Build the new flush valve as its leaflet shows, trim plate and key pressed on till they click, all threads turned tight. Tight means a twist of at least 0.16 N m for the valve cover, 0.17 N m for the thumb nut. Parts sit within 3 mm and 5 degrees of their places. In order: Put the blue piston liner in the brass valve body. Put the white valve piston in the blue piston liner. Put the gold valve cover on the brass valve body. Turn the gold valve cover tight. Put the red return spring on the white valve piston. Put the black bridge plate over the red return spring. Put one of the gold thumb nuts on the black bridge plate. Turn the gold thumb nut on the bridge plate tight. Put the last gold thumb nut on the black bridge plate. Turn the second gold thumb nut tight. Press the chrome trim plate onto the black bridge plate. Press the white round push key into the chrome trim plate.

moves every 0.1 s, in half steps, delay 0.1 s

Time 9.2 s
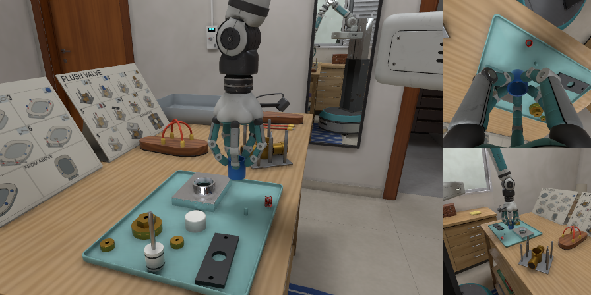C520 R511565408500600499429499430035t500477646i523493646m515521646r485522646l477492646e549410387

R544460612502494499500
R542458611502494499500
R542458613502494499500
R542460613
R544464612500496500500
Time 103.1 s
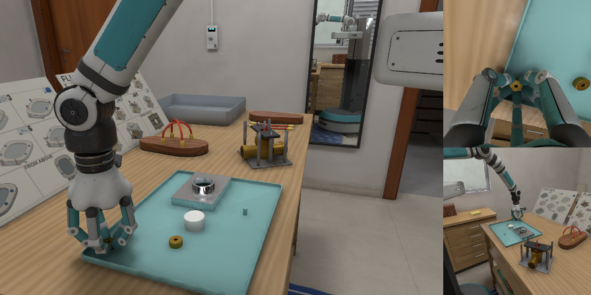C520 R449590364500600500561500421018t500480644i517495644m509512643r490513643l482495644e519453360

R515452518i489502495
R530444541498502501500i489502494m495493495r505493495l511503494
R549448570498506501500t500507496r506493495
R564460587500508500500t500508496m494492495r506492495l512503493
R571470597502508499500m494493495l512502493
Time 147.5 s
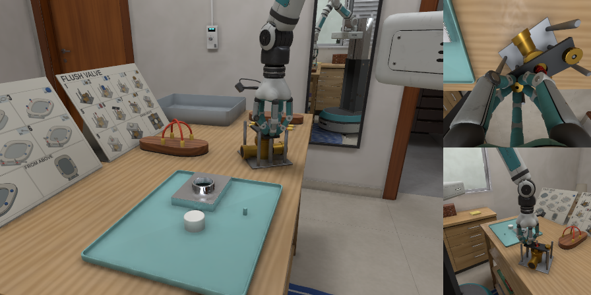C520 R537566460499600500598501519018t500483646i515495646m510514646r489514646l483494646e567417415

R503504497500608500500
R503504497500596500500
R503504497500578500500t500510494i485504491m488489491r510485490l515508491
R501502497500550500500t500505497i493502496m494495496r504493496l507503496
R501498497t500499500i499500500m499500500r500500501l500500501
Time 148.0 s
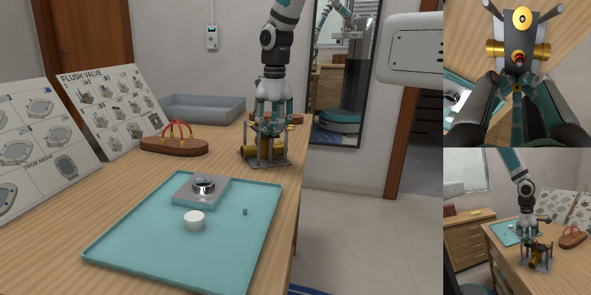C520 R537566460500600500577500436019t500483646i515495646m510514646r490514646l483495646e567417415

R501496497500486500500i500499500m500501500r499500500l499500500
R501494497500458500500t500499500i500499500r499500500l499500500
R501492497500430500500t500499500i500499499m500500499r500501499l499500499
R502494499500410500500t500498500i501499499m501501499r499502499l498500499
R502496499500398500500m502502499r499503499l498500499
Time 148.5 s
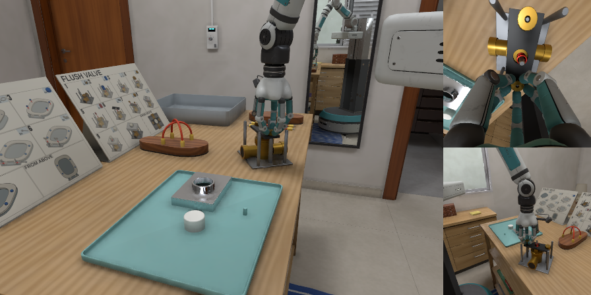C520 R537566460500600500588500453023t500481646i519495647m511516647r488515647l482494646e567417414

R502498499500394500500i501499499l498500500
R502498499500394500500i501500500m501501500
R504498500500394500500t500499500i502499500
R504498500500394500500
R502498499500396500500t500498501l499499501
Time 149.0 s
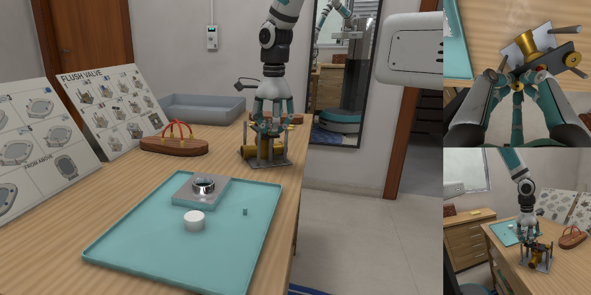C520 R537565460500600500589500545027t500480646i519494646m513518646r487518646l480494646e567417414

R502498499498396501500
R502498499498394501500i501500501
R502498499501394502500
R502498499501394502500
R504498498500394500500
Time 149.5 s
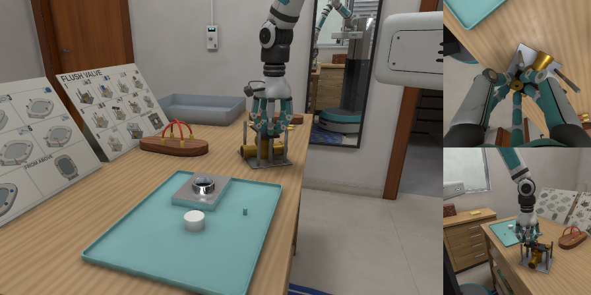C520 R537565460500600500514500599028t500478647i521493647m513518646r487518646l479493647e568416414

R504500498500394500500
R502500499500394500500
R502498499500394500500
R502498499500394500500
R502498499500396500500
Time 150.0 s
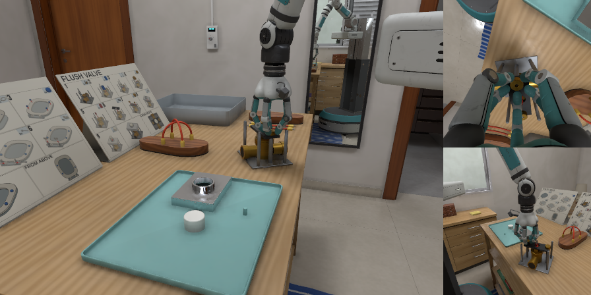C520 R537565460500600500426500567028t500478647i521493647m513518646r487518646l479493647e567417414

R503498501501396502500
R503498501501394502500
R502498499502394499500
R502498499502394499500
R502498499500394500500
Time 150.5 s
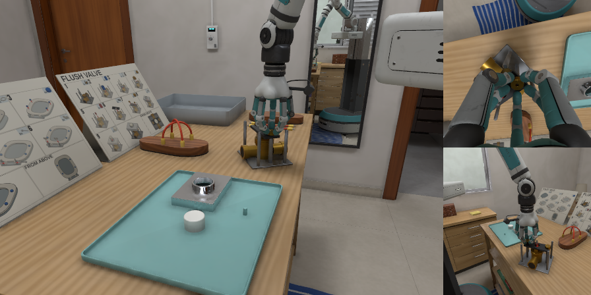C520 R537565460500600500405500468028t500478647i521493647m513518646r487518646l479493647e567416414

R504500498500394500500
R504500498500394500500
R502502499500404500500t500504500i496501500m499498501r501498501l503502500
R502504499500422500500t500506500i494502500m498497501r502497501l505502500
R502504499501448502500r502496501
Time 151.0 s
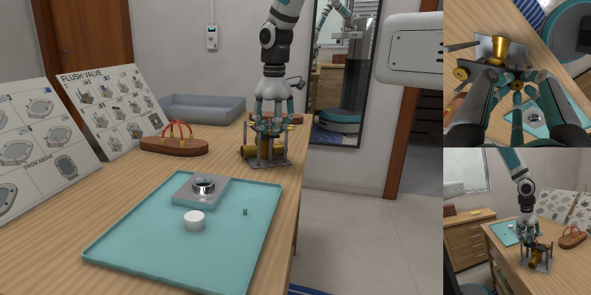C520 R537566460500600500461500408028t500478647i521493647m513518646r487518646l479493647e567417414

R502500499501476502500t500501500i494502500m497495500r503495500l505502500
Rt500500499i498500499m499499499r504495499l505502500
Rt500505498i494502497m497496498r503496498l504501498
Rt500511495i487504492m494490493r507491493l511504493
Rt500514493i481506489m490486491r510487490l515505490
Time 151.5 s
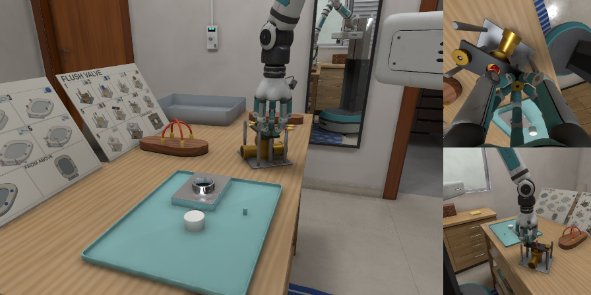C520 R537566460500600500484500401022t500481647i518494648m511516647r489515648l484494648e567417414

Rt500511494i484505491m492488492r508489492l512504492
Rm493489493r507489493
Rt500510495l511504493
hold
R502498499500504500500
R502500499500526500500
R504504498500552500500
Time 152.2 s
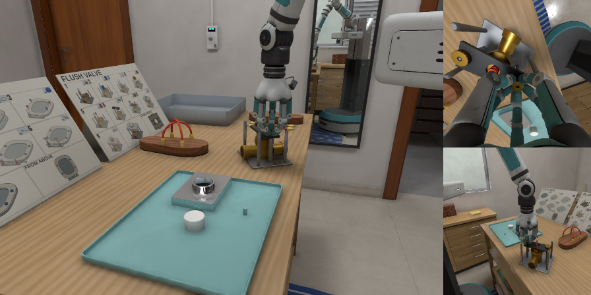C520 R537566460500600500481500402019t500483647i517495647m510515646r490514647l485495646e567417414

R504504498500576500500
R501504497498594501500t500512494i482505490m493486492r508487491l514505492
R501504497498604501500t500514493i481506489m492485491r509485490l516505491
R503504497500608500500i480506488m491484490r510485490l517506490
R501504497500608500500
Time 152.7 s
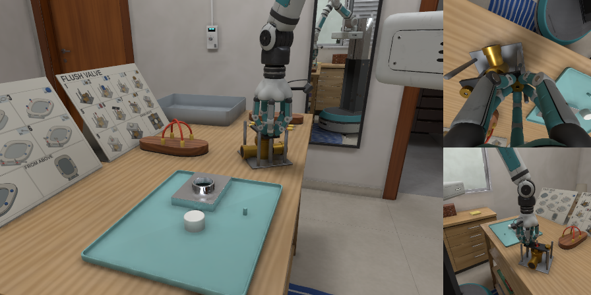C520 R537567460500600500417500444019t500483647i517495647m510515646r490514646l485495646e567417415

R501502497498606501500r509485490
R501502497498606501500
R501504497500606500500
R501504497500606500500
R501504497500606500500
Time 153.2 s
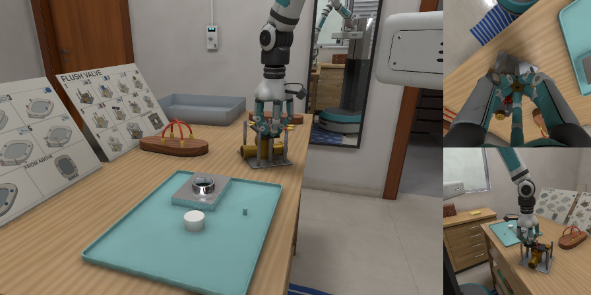C520 R537567460500600500407500536019t500483647i516494647m510514646r490514646l485495646e567418415

R501504497500608500500
R501504497500608500500
R501504497501606502500
R501504497501606502500
R502504499500606500500
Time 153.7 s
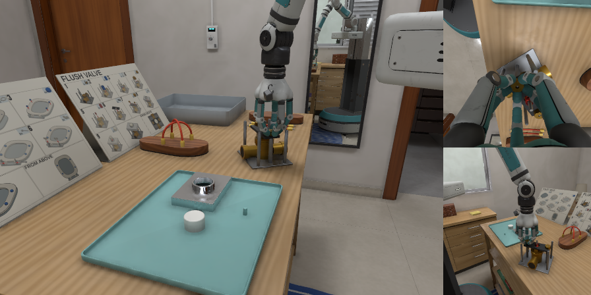C520 R537567460500600500477500597019t500483647i516495647m510514646r490514646l484495646e567418415

R500504500500606500500
R500504500500606500500
R502504499501608502500t500514492i481507489m493484491l517505490
R502504499501608502500
R502504499500606500500
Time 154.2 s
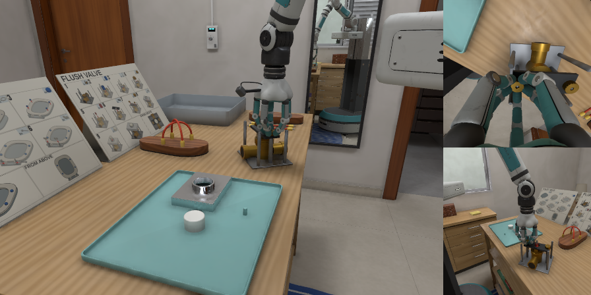C520 R537567460500600500568500574019t500483647i516495647m510515646r490514646l485495646e567418415

R502504499500606500500
R502504499500606500500
R502504499500606500500
R502504499500606500500
R502504499500606500500
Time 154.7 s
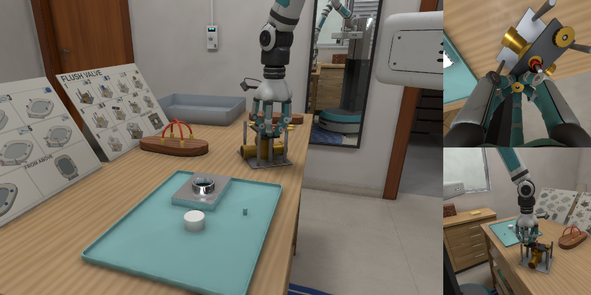C520 R537567460500600500599500486019t500483647i516495647m510515646r490514646l485495646e567418415

R502504499500592500500
R502504499500574500500t500512494i483505490m493486492r507486492l515504492
R502500499500544500500t500505498i493502497m497494497r503494497l506502497
R502498499t500499500i500500501m500500501r500501500l499500500
R502496499500484500500i501500500m500501500
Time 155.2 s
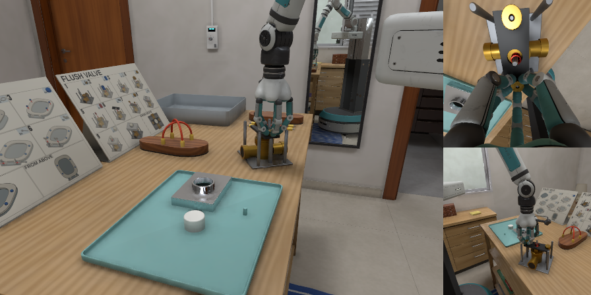C520 R537567460500600500571500430020t500482647i517495647m510515647r490515647l484495646e567418415

R502494499500456500500m500500499r500500499
R502492499500428500500t500499499i500500499m501500499r500500499l500500499
R504492500500406500500t500498499i501499499m502500499r499502499l498500499
R504496500500396500500t500496500i503498499m503502499r497503500l496499499
R502498499498394501500m502502500r497503500
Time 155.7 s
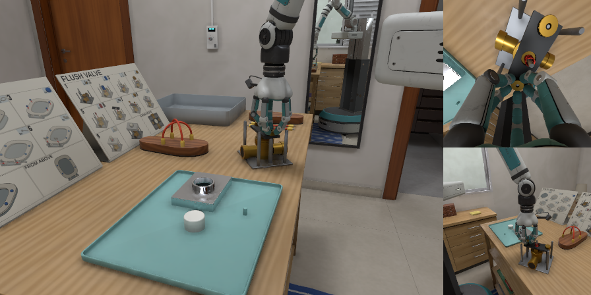C520 R537565460500600500598500480024t500480646i519495647m512517646r488517646l482494646e567417414

R502498499498394501500m501501500r499501500
R502498499501396502500l499500501
R502498499501396502500
R502498499500394500500
R503498501500394500500
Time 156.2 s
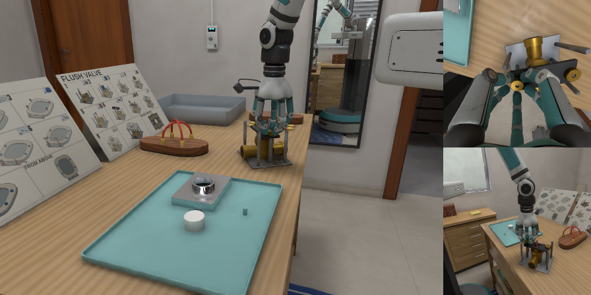C520 R537565460500600500572500569029t500478647i522493647m513519646r487518646l479493646e567417414

R504500498500394500500
R504500498500394500500
R502498499500394500500r500500501
R502498499500394500500
R502498499500394500500
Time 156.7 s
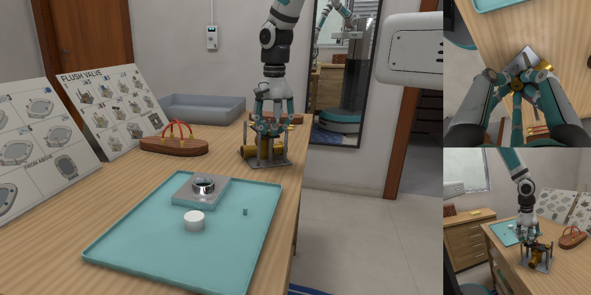C520 R537565460500600500483500599029t500478647i522493647m513518646r487518647l479493646e567417414

R502498499500394500500
R502498499500396500500
R502498499500396500500
R502498499500394500500
R503498501501394502500
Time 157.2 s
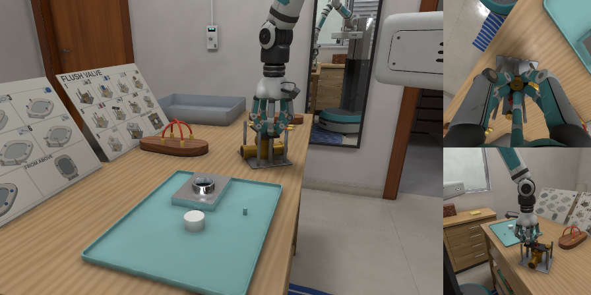C520 R537565460500600500409500542029t500478647i522493647m513518646r487518647l479493646e567417414

R503498501501394502500
R504498498500394500500
R504500498500394500500
R502500499500394500500
R502500499500394500500
